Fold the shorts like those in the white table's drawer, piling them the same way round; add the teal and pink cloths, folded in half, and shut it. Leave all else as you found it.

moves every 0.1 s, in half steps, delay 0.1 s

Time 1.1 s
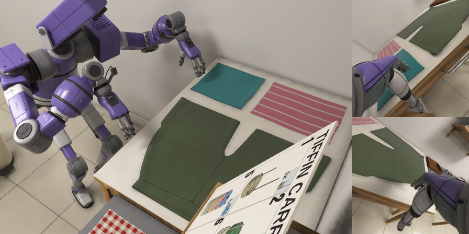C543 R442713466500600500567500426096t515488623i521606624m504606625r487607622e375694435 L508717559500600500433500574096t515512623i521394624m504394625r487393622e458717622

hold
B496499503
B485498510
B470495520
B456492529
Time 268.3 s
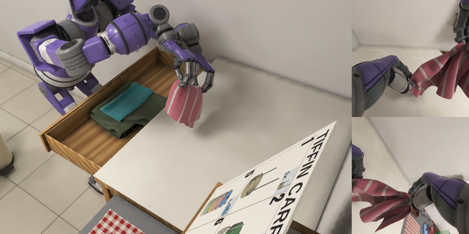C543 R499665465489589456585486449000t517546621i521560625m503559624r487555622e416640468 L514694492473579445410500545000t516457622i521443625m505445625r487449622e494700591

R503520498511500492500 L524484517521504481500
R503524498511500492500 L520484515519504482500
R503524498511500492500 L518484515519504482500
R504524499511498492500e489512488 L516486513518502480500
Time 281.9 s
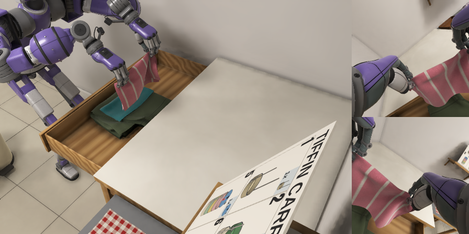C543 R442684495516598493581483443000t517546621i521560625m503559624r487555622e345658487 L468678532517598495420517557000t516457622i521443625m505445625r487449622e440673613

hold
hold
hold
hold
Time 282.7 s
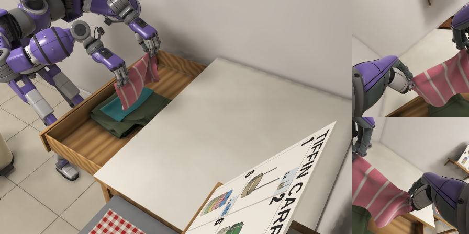C543 R442684495516598493581483443000t517546621i521560625m503559624r487555622e345658487 L468678532517598495420517557000t516457622i521443625m505445625r487449622e440673613

hold
hold
hold
hold
hold
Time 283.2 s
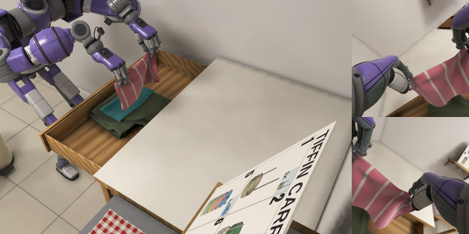C543 R442684495516598493581483443000t517546621i521560625m503559624r487555622e345658487 L468678532517598495420517557000t516457622i521443625m505445625r487449622e440673613

hold
hold
hold
R509514506498500497500 L509514506498500497500
R518526512494500492500 L518528512494500492500
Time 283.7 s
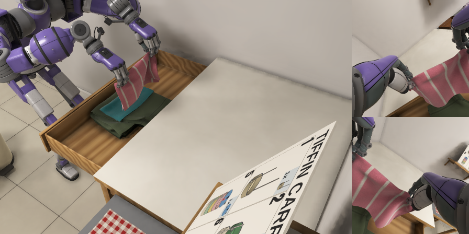C543 R442684495516598492580482443000t517546621i521560625m503559624r487555622e345658487 L468678532518598494420518557000t516457622i521443625m505445625r487449622e440673613

R523536516493500490500 L523538516493500490500
R522534514493502490500 L522538514491502491500
R519534513495502489500 L519538513491502491500
R516534513495500489500 L518536515493500490500
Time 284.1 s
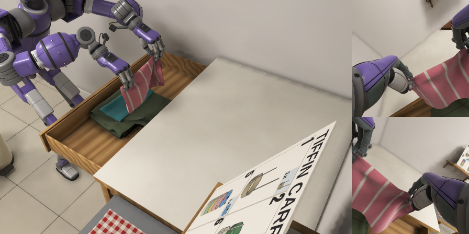C543 R447691498523597488579474444000t517546621i521560625m503559624r487555622e347662488 L473685534524597489422526557000t516457622i521443625m505445625r487449622e441679620

R514534512492500489500 L513536515493500490500
R512534514492500489500 L510536515493500490500
R509534516492500489500 L510536515492500489500
R508534514492500489500e501518502 L508538514489502488500
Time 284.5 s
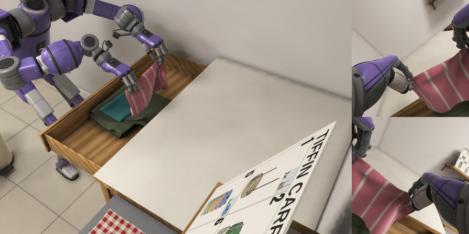C543 R450698501531594483576465445000t517547621i521560625m503559624r487555622e348667488 L476692537531594484424534555000t516457622i521443625m505445625r487449622e440686627

R506534513491502487500 L506536513489502488500
R506534513491500487500i499482493 L506536513491500487500
R506536513491500487500 L505536511491500487500e491524536
R504532509492500489500 L505534511492500489500
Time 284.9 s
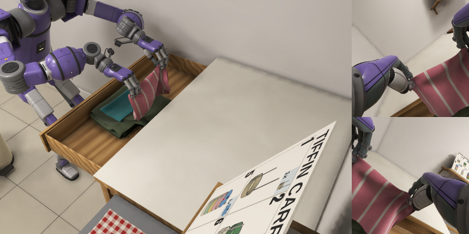C543 R452705503539589477573455448000t517547621i521560625m503558624r487555622e349672489 L477700540539589478428545553000t516457622i521443625m505445625r487449622e439692634

R503522508494500492500 L503524508494500492500
hold
hold
hold
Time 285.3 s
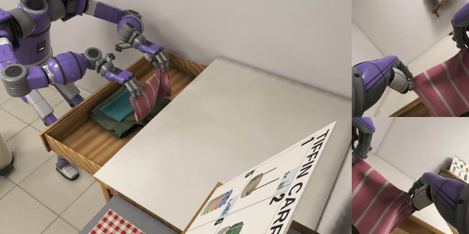C543 R453708504543586474570450449000t517547621i521560625m503558624r487555622e349676490 L478704541543586474430550551000t516457622i521443625m505445625r487449622e437695639

hold
hold
R500500497
hold
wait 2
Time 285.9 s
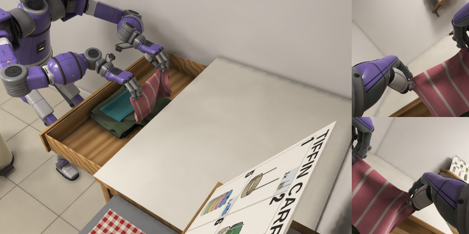C543 R453708504543587474570450449000t517547621i521560625m503558624r487555622e349676490 L478704541543586475430550551000t516457622i521443625m505445625r487449622e437695639

hold
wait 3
R497512502497502500500 L497516502497500500500
R493526505496502498500 L495530506
R490532507498500497500 L491536509498500497500
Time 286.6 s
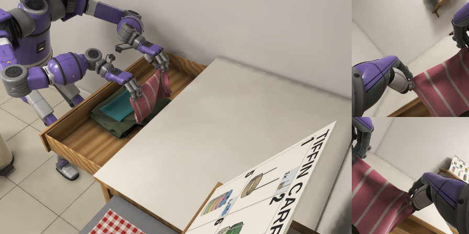C543 R452710504543586473570449449000t517547621i521560625m503558624r487555622e349677490 L477706541543586474430551551000t516457622i521443625m505445625r487449622e437696639

R487526509498500497500 L489528508497500495500
R482516513498500497500 L482520513
R475512517 L477514519497500500500
R468508520497500500500e489504495 L467512523
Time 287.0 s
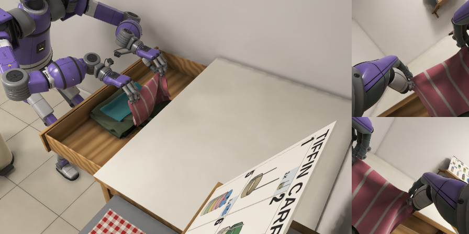C543 R449714506545585471568447450000t517547621i521560625m503558624r487555622e348681490 L475711543545585472432553550000t516457622i521443625m505445625r487449622e435700642

R462506526e488502494 L462510526499500498500
R461506527499500498500e487504495 L461508527
R461510527e488508496 L461510527
R461512527 L462512526
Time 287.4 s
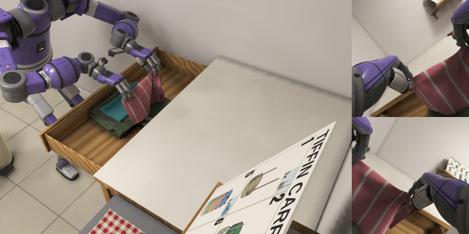C543 R443716511545584471568446451000t517547621i521560625m503558624r487555622e345682489 L468713548546584471432554549000t516457622i521443625m505445625r487449622e433702648

R464514525500500503500 L464516525500500503500
R466512524501500504500 L466516524501500504500e494500523
R466516524 L464520525
R464518525502500503500 L465520527502500503500
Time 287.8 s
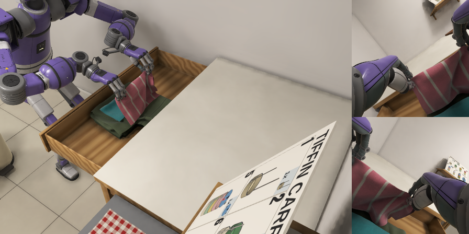C543 R434718517545585471569447451000t517547621i521560625m503558624r487555622e343684488 L459716554545585471431553549000t516457622i521443625m505445625r487449622e431704653

R467518523502500503500 L467520523502500503500
R479512515 L479512515
hold
hold
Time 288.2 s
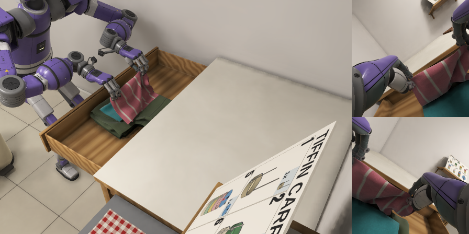C543 R428721521543586472569448450000t517547621i521560625m503558624r487555622e341687488 L454719558543586472430552550000t516457622i521443625m505445625r487449622e429705657

hold
hold
R501498502
Re506492501
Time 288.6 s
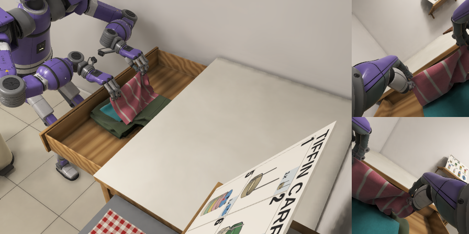C543 R428722521543586472570448450000t517547621i521560625m503558624r487555622e341687489 L454719558543586472430551550000t516457622i521443625m505445625r487449622e429705657

R501500502
hold
hold
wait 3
R497500502 L497502502
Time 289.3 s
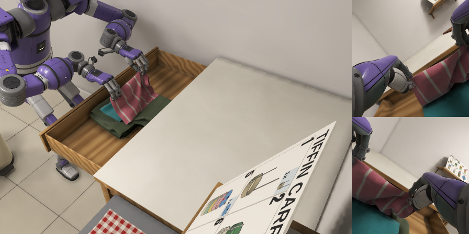C543 R428721521543586472570448450000t517547621i521560625m503558624r487555622e342686489 L454719558543586472430551550000t516457622i521443625m505445625r487449622e429705657

R484508511502500503500 L484510511502500503500
R469514522502500506500 L470516523503500505500
R462518526503500508500 L463520528503500508500
R463518528505500507500 L464522525503500508500
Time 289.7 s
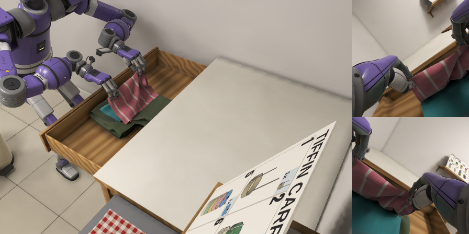C543 R424723524541587473571451450000t517547621i521560625m503558624r487555622e341688489 L449721561541587473429549551000t516457622i521443625m505445625r487449622e428705659

R468520525505500507500e500508503 L467522523505500507500
R469520522505500507500 L469522522506500508500
R472520519503500508500 L472522522506500508500e496498515
R474520518504500509500 L475522520505500507500e496498512
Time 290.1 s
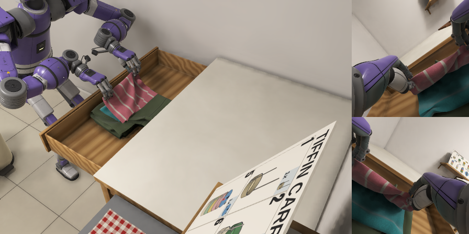C543 R417728529537590476573456448000t517547621i521560625m503558624r487555622e341690489 L443726566536590476427544552000t516457622i521443625m505445625r487449622e425706663

R478518518506500508500 L478522518505500507500
R480518517505500507500 L479522515506500508500
R481520515505500507500 L480522514506500508500
R483520514503500508500 L482520513503500508500
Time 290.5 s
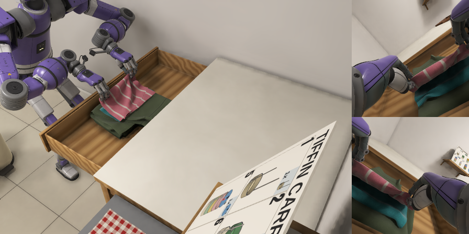C543 R412732533532592478575461447000t517547621i521560625m503558624r487555622e340693490 L438731569532592479425538553000t516457622i521443625m505445625r487449622e424706665

R490512507 L489514508
R497504502501500502500 L497504502501500502500
L500500500
hold
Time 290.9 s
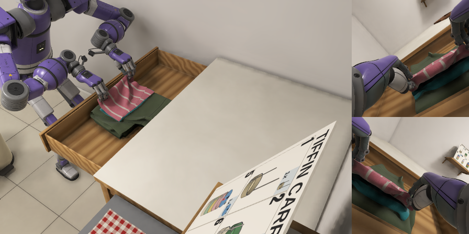C543 R410734534530593480576464446000t517547621i521560625m503558624r487555622e340694491 L436733571529593480424535554000t516457622i521443625m505445625r487449622e423707667

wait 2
R496504501501500502500 L497508502501500502500
R492510503503500505500 L493514505503500505500
R491516504505500507500 L492520506503500508500
R492518506503500508500e501502502 L493520505502500506500
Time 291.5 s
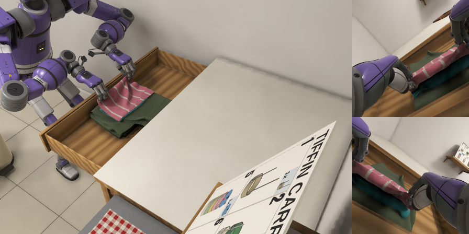C543 R409735535528594481577467446000t517547621i521560625m503558624r487555622e340695491 L435735572527594482423533554000t516457622i521443625m505445625r487449622e423707667

R493522505502500506500e501502502 L493524505503500505500
R495522503502500503500r500499500e500504503 L493524505
R495516503 L497516502502500503500
R498506501501500502500 L498506501
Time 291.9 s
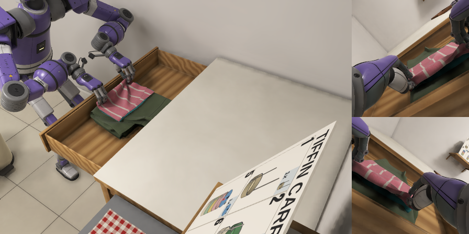C543 R408739535524595483578470445000t517546621i521560625m503558624r487555622e340696491 L433739572525595483422530555000t516457622i521443625m505445625r487449622e422708667

R500500500 L500500500
hold
Rt501518491 Lt500491497i499507497m500503499
Rt501517492i499483494m501494498 Lt500493498i500506498
Rt501513494i500485495m501495498 Lt500494498m500502499
Rt500509497i500488497m501496499 L502500499t500497499i500504499m500501499r500498500
R502500499t500507498i500489497m501497499 Lt500504501i499500500m500498500r500494500
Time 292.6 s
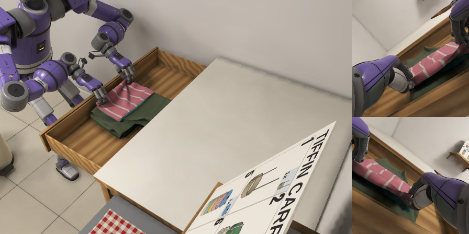C543 R408740536524596483578471445000t517546621i520560625m504558625r487554622e340696491 L433740572524596484422529555000t516457623i521443625m504445625r487449622e422708668

R502500499501500502500t499503499i499492497m500498499r500501500 L502498499501500502500t499509501i500497500m500496500r500492500
R502498499t498495501i499497499m500500499r500504500 Lt499509502i500497500
R502498499t498488502i500502499m500503500r500508500 L502498499t500508501i500495500m500495500r500494500
Rt498488502i500502500m500502501r500506500
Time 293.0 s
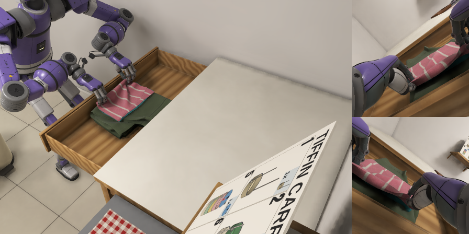C543 R408740535523596484579472445000t517544622i521558625m504558625r487556622e340696491 L433740572523596484421528555008t515464624i521441625m504441625r487441622e422708667

R502500499t499488502i500506501m500505501r500506500 L502498499t500504500i500496500m500496500r500496500
R503498498501500502500t500495501m500503501r500503500 L503498498501500502500
R503492498503500505500t500496500i500504500m500504500r500503500 L503492498503500505500t500503500i500497500m500498500r500497500
R503484498505500507500t500499500m500501500 L503484498505500507500t500503500m500498500r500497500
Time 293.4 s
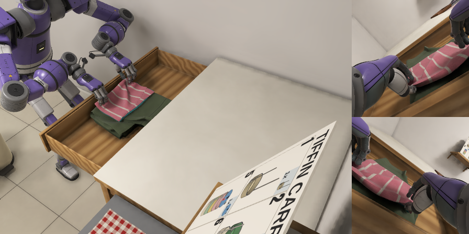C543 R408739535523596484579472445018t515530625i521563626m504563625r487563622e340695491 L434739572523596484421528555017t515469624i521437625m504437625r487436622e422708667

R503476498505500507500t500498500i500502500m500502500r500502500 L503476498505500507500i500498500
R505472497506500508500t500498500i500502500m500502500r500502500 L505472497506500508500t500502500m500498500
R511468492505500507500r500502500 L511468492505500507500e521482481
R518464487503500505500 L518466487503500505500t500501500i500499500r500499500
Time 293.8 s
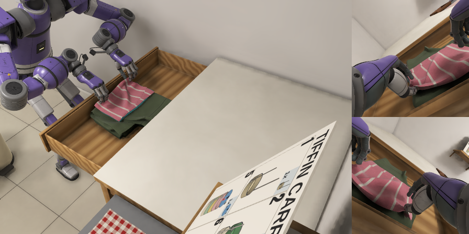C543 R409735535518598487580478444022t515528624i521565626m504565626r487566622e340693490 L434735572518598488420522556022t515472624i521434625m504435625r487434622e425706664

R526462482502500503500t500499500i500501500m500501500r500501500 L528462481502500503500
R530462479502500503500e509468491 L531462478502500503500
R521474485 L521474485502500503500
R510488493 L508490494
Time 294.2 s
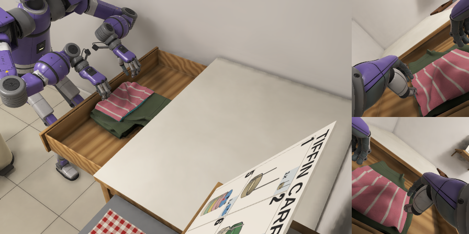C543 R414728532515598489581482444025t515527624i521567625m504567625r487567622e342687489 L439728568515598490419518556024t515473624i521434625m504434625r487433622e429703659

hold
hold
L514514492495500493500t500498500i500502500m500502500r500502500
L528528488491500487500t500496499i500501500m499500500r500504500
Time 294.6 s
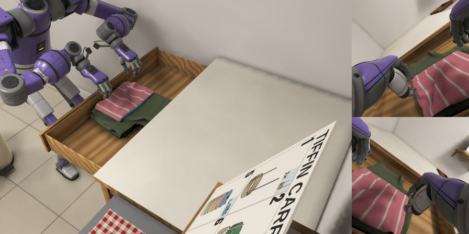C543 R415726531514598490581482444025t515527624i521567625m504567626r487567622e342686489 L440726568514599490419517557024t515473624i521433625m504434625r487433622e430702658

L531536485489500484500t500498500m500501500r500502500
L528534488489500484500t500496500i500504500m500504500r500504500
L524532488489500484500
L519532492489500484500t500497500i500504500m500504500r500503500
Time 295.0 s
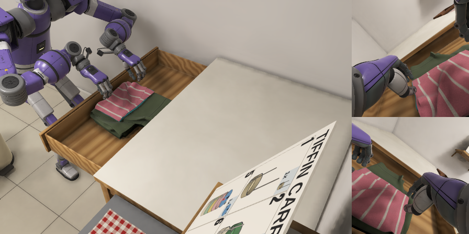C543 R415726531514598490581482444025t515527624i521567625m504567626r487567622e342686489 L446732565522596485421527555020t515470624i521435625m504435625r487436622e427705660

L514530492491500487500i500501500m500499500r500502500
L511528495493500490500t501493498i500503499m500501500
L509526496495500493500t500501500i500499500m500499500r500501500
L505524497497500495500t500496499i500502499m500502500e493506505
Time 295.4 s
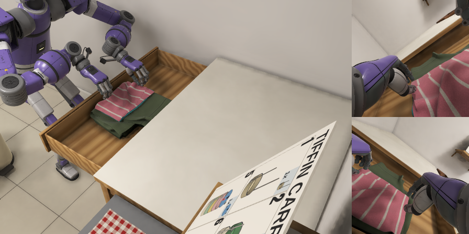C543 R415726531514598490581482444025t515527624i521567625m504567626r487567622e342686489 L450738563532592478425539553012t515466624i521439625m504438625r487439622e424709662

L503522498t500493498i500505499m500503499e497504502
L502518499t501487496i500508498m500504499
L503514498m500503499
L504506495t499507502i500496501m500498501
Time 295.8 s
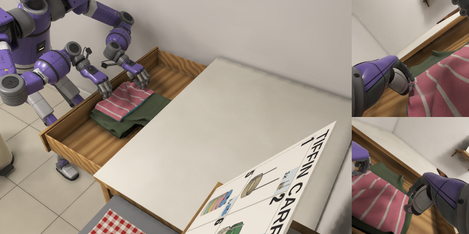C543 R415726531514598490581482443025t515527624i521567625m504567626r487567622e342686489 L451743562534591476426542552000t516458622i521444624m504441624r487440622e423710663

L505500494t499510504i500496502m500498502
L508500490m500499501
L511500488
L509500489t500501500
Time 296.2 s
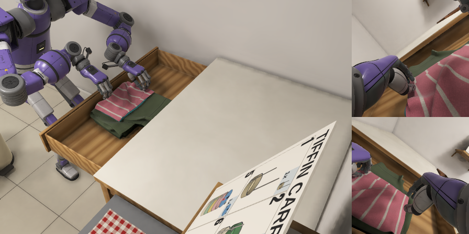C543 R415726531515598490581482444025t515527624i521567625m504567626r487567622e342686489 L452744561534591476426542552009t515465624i521441625m504440625r487440622e423711661

L507498493
hold
hold
hold
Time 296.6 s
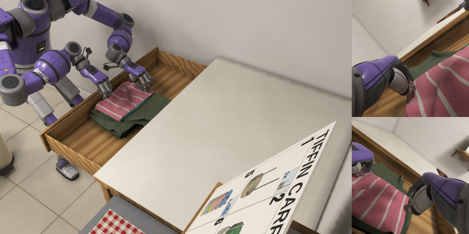C543 R415726531515598490581482444025t515527624i521567625m504567626r487567622e342686489 L454744559534591476426542552010t515466624i521441626m504441625r487440622e423711660

hold
L500502500
L500506500
L500508500
hold
L500502497
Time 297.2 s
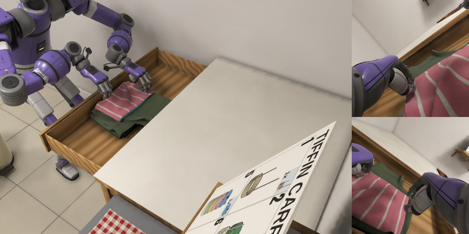C543 R415726531514598490581482444025t515527624i521567625m504567626r487567622e342686489 L454744559534591476426542552010t515466624i521441626m504441625r487440622e423711660

L504502495
L507502493
L511500492
L511500492
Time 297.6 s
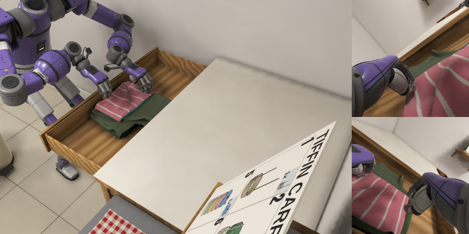C543 R415726531514598490581482444025t515527624i521567625m504567626r487567622e342686489 L455745558534591476426542552010t515466624i521441626m504441625r487440622e423712659

L505500494
Lt501501500
hold
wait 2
L504500499498500497500
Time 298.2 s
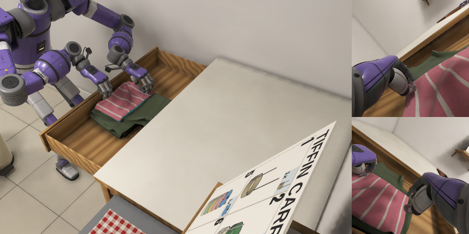C543 R415726531514598490581482444025t515527624i521567625m504567626r487567622e342686489 L456745557534591476426542552010t515466624i521441626m504441625r487440622e423712657

L509500496497500495500
L511500495494500495500
L508500494494500495500
L505502497
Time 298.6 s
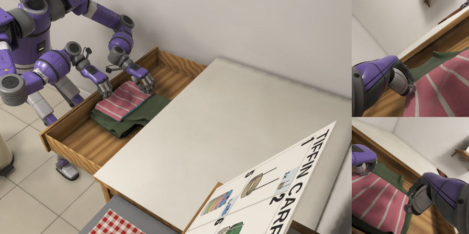C543 R415726531514598490581482444025t515527624i521567625m504567626r487567622e342686489 L457745556537589474427545551011t515466624i521441626m504441625r487440622e423712658

Lt500499500
hold
Lt499499500
hold
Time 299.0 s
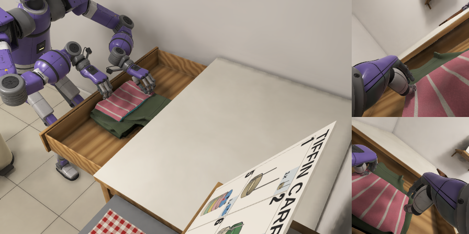C543 R415726531514598490581482444025t515527624i521567625m504567626r487567622e342686489 L458745556538588473428547551010t515466624i521441626m504441625r487440622e423713658

hold
hold
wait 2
R496502501495500493500t500501500i500499500m500499500r500499500 L500488500t500501501
R492502503490500485500t500502500i500498500m500498500r500498500 L500478500501500502500e512486499
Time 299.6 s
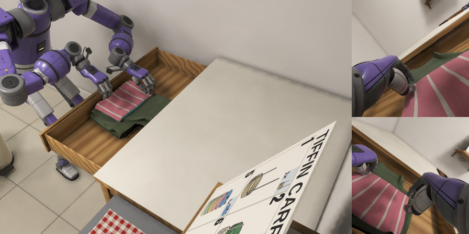C543 R415726531514598490581482444025t515527624i521567625m504567626r487567622e342686489 L458745556538588473427547551010t515465624i521441626m504441625r487440622e423713658

R490504502486500480500t501505499i500497499m500498499 L500472500
R488506504485500479500t500502500i500498500m500498500r500498500 L498470501504500502500t500500499i500499500m500499500
R482508505484500477500t500504499i500498499m500498499r500498500 L500466503505500504500
R476508507482500474500t501510497i500495499m500497499r500497500 L501462504503500505500t500501499i500498500r500499500
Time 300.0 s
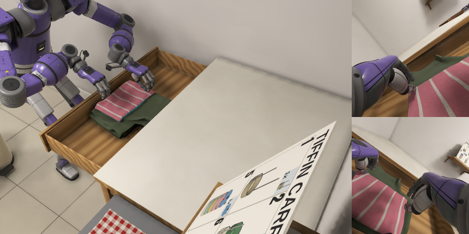C543 R413727531526595481578468446019t515530624i521564625m504565625r487565622e341689489 L458740556537589474427545551011t515466625i521441626m504440625r487440622e425710657

R471510508481500472500t500499500i500500501m500501500r500498500e492524506 L505458507505500507500m500499500
R466512511481500472500t501505499i500497500m500499500r500497500e494526509 L505458507505500507500t500502500m500499500r500498500
R464512515481500472500t499495502i500501501m500499501 L505458507505500507500i500499500m500499500
R460514516482500474500t500500501i500498499m500499500r500498500e485544518 L504460509505500507500t500502500i500498500m500498500r500498500
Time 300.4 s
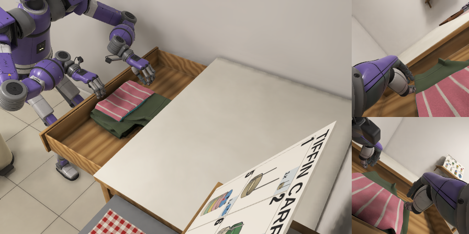C543 R408728532544584469569446452014t515534623i521562625m504564625r487562622e339694490 L458732557533591477425541552013t515467624i521439626m504439625r487439622e428706657

R457512518484500477500t501509497i500493498m500497499e477552519 L504464509505500507500
R452512522485500479500t500502500i500497500m500496500r500498500e468558520 L503464508503500505500t500502500i500498500m500498500r500498500
R448510524486500480500t500503499i500499500m500499500e458560524 L501468509503500505500
R445512526487500482500t500507498i500497499m500498499r500497500e449562528 L501470509505500507500t501502500i500498500m500498500r500498500
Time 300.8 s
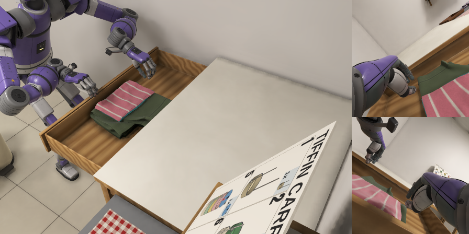C543 R401730535556573461560432458006t516538622i521557624m504561624r487560622e335704494 L459725559530593479424536553017t514469624i521437626m504437625r487437622e431702657

R447514525487500482500t499499502i500499501m500497501r500498500e449556528 L503472508505500507500
R453518523487500482500t500501500i500499500m500499500e451548527 L503476508503500505500t500502500i500498500m500498500r500498500
R461524517492500489500t499494502i500502501m500500501e451538524 L501480509503500505500
R465532517t500502500i500499500m500499500e450534523 L501484509503500505500t500502500i500498500m500498500r500498500
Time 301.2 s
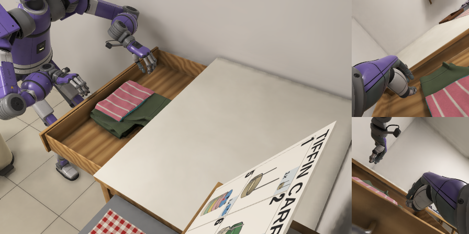C543 R389732541566559454549420466003t515539623i521556625m504558625r487557622e324715499 L459718561526595482422531555021t515471624i521435625m504435625r487435622e433698657

R474542511t501510497i499494498m500496499e452528522 L502486506
R483548507t501500500i499500500m500499500e456524521 L501490504502500503500
R491552504t500496501i500502501e459520521
R496554501m500501501e462520522
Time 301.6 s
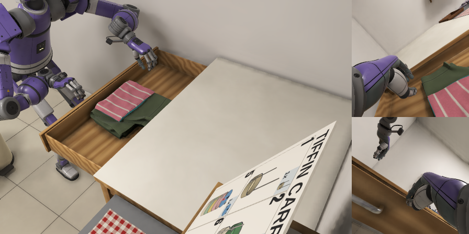C543 R384740543567557453547418467000t515543622i520554624m504556625r487557622e314722504 L459715562523596484421528555025t515473624i521433626m504433625r487433622e434696657

R502556499e463520524
R503558498500500500500e462520526
R502538499e477512519
hold
